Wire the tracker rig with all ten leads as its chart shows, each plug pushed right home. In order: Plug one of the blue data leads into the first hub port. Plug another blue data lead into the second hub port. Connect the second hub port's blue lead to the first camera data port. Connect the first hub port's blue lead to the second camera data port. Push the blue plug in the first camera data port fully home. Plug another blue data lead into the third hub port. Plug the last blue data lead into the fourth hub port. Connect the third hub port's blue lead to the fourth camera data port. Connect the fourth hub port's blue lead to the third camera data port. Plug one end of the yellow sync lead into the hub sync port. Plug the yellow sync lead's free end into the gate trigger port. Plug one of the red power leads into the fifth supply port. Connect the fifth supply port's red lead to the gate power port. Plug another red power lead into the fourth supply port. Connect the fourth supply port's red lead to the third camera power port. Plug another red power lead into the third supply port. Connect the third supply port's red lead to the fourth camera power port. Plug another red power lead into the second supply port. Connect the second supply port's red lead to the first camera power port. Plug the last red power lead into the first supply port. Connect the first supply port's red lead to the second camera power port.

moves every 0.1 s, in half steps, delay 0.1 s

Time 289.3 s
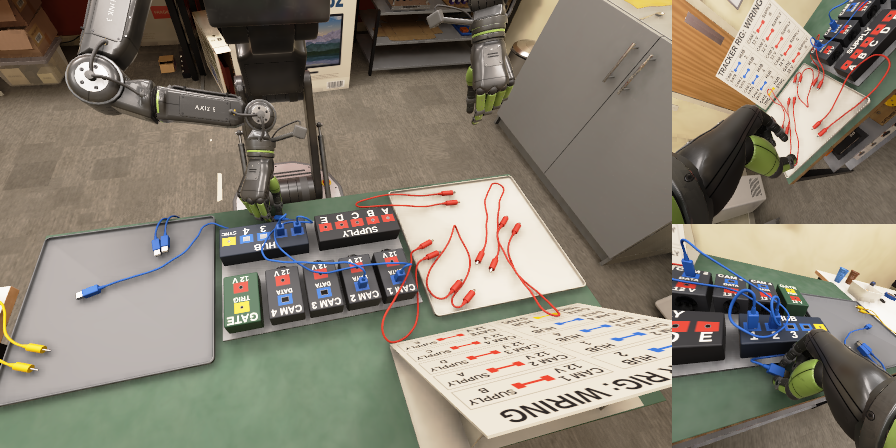C555 R472648358529593479464490407005t515532624i515561626m507544574r490540566l478539559e393589390 L580603399517599501496500600012t515473624i515434625m506457574r490459566l479461559e594538494

Rm500500497
Rt501514496i502486495m500500497r500500497
R498496501m500500497r500500497l501500498
R498490501m500500497l501501498
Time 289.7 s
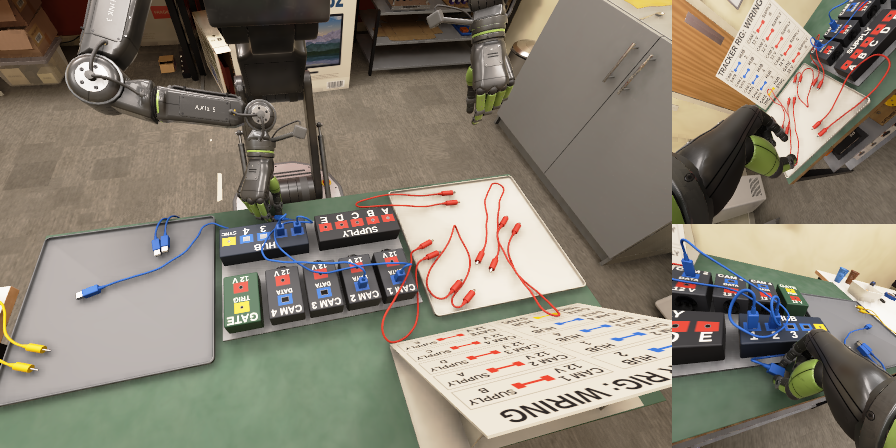C555 R472648358529593479464490407004t515533624i516559625m507544571r490540563l479539556e393589390 L580603399517598501496500600012t515473624i515434625m506457574r490459566l479461559e594538494

R498480501m500500497r500500497l500501498
R498474501
R498474501m500500497r500501497l500500498e499486491
R498476501
